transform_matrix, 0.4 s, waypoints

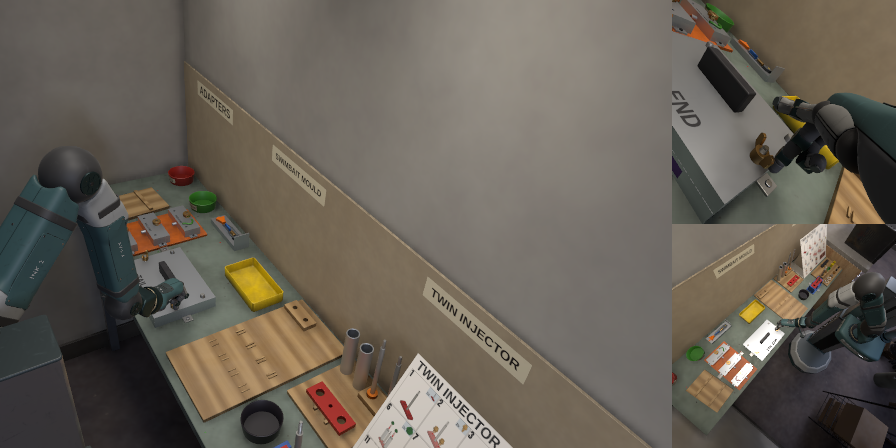R 297 -427 54, 18 -25 -95, 37 -88 30, 0, tips 53 87 90, 17 50 125, 6 44 75. Base. Camera -711 -75 1069, 63 -53 -57, -58 -81 12
matrix: 0.910 0.370 0.185 0.297 0.408 -0.878 -0.249 -0.427 0.070 0.302 -0.951 0.054; gripper: 0.000; thumb: 0.053 0.087 0.090; index: 0.017 0.050 0.125; middle: 0.006 0.044 0.075
base: 0.000 0.000 0.000

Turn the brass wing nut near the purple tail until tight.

matrix: 0.907 0.378 0.187 0.299 0.416 -0.875 -0.247 -0.423 0.070 0.302 -0.951 0.054; thumb: 0.030 0.046 0.079; index: 0.015 0.041 0.121
